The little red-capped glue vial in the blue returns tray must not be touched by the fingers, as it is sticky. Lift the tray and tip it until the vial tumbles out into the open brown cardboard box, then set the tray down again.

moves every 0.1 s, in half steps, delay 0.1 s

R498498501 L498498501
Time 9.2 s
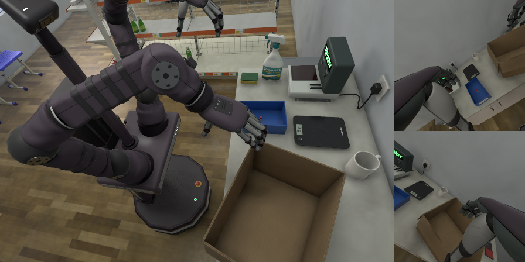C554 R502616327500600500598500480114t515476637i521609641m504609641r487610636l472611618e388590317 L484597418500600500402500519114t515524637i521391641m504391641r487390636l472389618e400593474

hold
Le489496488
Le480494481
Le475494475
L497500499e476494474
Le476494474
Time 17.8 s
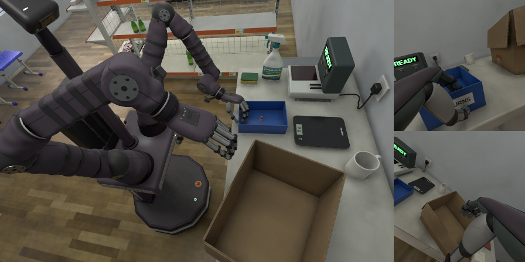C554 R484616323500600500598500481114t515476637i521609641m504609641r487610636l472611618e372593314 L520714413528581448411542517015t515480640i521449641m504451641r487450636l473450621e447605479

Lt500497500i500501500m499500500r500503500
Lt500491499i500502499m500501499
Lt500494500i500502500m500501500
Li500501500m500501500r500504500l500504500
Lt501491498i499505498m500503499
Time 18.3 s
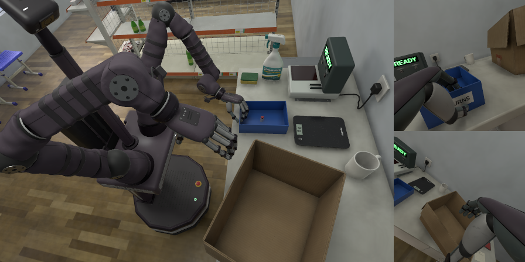C554 R484616323500600500598500481114t515476637i521609641m504609641r487610636l472611618e372593314 L520714413528581448411542517005t515474639i521454640m504454640r487454636l473451621e447605479

Lt501483495i499508496m500505498
Lt501481494i499510495m501505497
L497496499t501484495
L497482499499500498500t501483495i498512494m500505498
L497462499
L498426501
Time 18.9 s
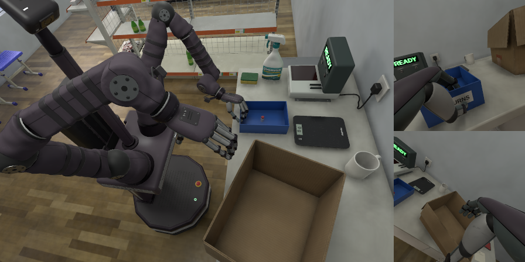C554 R484616323500600500598500481114t515476637i521609641m504609641r487610636l472611618e372593314 L520714413528581448411542517000t516469638i521454640m504457639r487458636l473455621e446605478

L498396501i498513494
L498372501
L497364499
L498374501
L499394503
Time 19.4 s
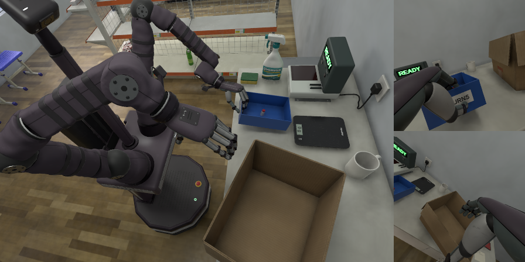C554 R484616323500600500598500481114t515476637i521609641m504609641r487610636l472611618e372593314 L520693413528581448411542517000t517469638i521454641m504458640r487458636l473455621e427594471

L500430500t499484495
L500464500
hold
hold
hold
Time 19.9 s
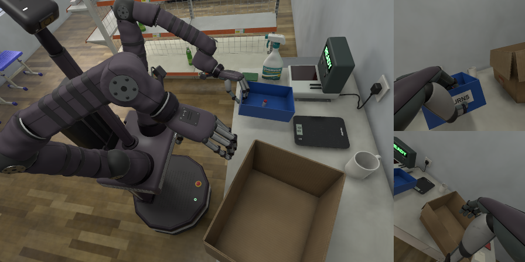C554 R484616323500600500598500481114t515476637i521609641m504609641r487610636l472611618e372593314 L520679413528581448411542517000t516469638i521454641m504457640r487458636l473455621e415591467

L499464494499500498500
L500430484497502502500
L505398465495502503500e452490472
L507386448493502508500e459488464
L512386431491502512500e472488458
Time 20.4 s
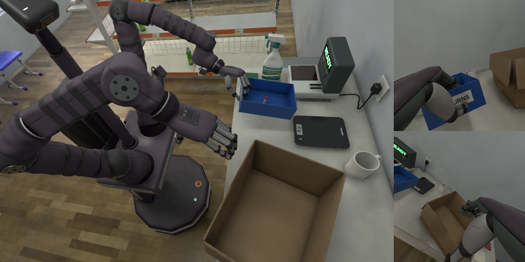C554 R484616323500600500598500481114t515476637i521609641m504609641r487610636l472611618e372593314 L520670411526580446410541517000t516469638i521454641m504458640r487458636l473455621e410590465

L512388420488502516500t498484496i498514493
L513392410487502517500
L512396404487502517500
L510402400487502517500
L508406397485502518500
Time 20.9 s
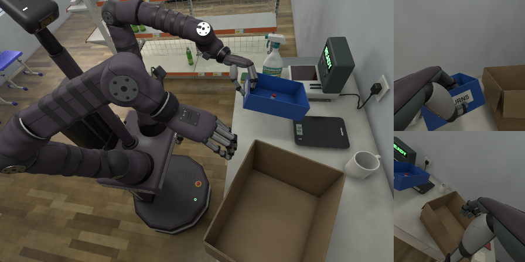C554 R484616322500600500598500481114t515476637i521609641m504609641r487610636l472611618e372593314 L523646393515578440406531516000t516469639i520453641m504458640r487458636l473455621e407587456

L506414400485502518500e531498473
L505420403486502515500e534498471
L501424405486504515500t497485495i499516492e532498463
L500426403486504515500e531496448
L500428402487504517500e529498429
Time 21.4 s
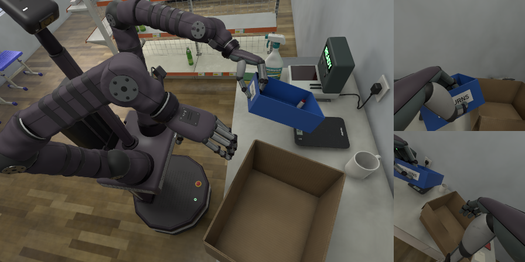C554 R484616322500600500598500480114t515476637i521609641m504609641r487610636l472611618e372593314 L524628372503573432403519516000t516469639i520453641m504458640r487458636l473455621e414587450

L500428394485504518500e528500415
L499428388483504519500e530504407
L499430384482504521500e536510406
L499432384482504524500e542516403
L500436383480506525500e545526392
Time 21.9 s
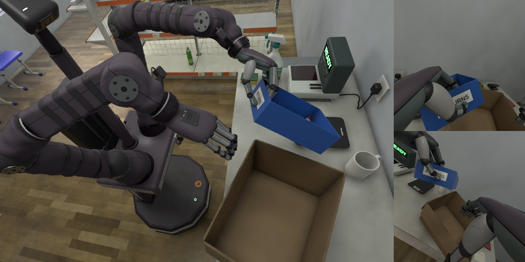C554 R484616322500600500598500480114t515476637i521609641m504609641r487610636l472611618e372593314 L524612348491565424402506517000t516469639i519453641m504458639r487458636l473455621e421587432

L502438382477506529500e550536389
L505446382474506531500e558546391
L507456390471506535500e567552403
L510470405471508537500e569556419
L515480420471508537500e569556436
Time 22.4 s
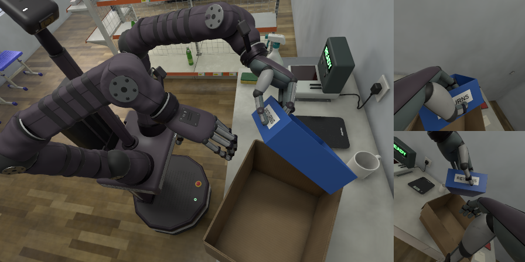C554 R484616322500600500598500480114t515476637i521609641m504609641r487610636l472611618e372593314 L524600321474547416403486522000t516469639i519453641m504458639r487458636l473455621e432595408

L517492437471508537500e567552453
L521500451471506537500t496485495i499517491e561546470
L522510465471506537500e555540480
L523516476471508537500e548538487
L522522485471508537500e541532491
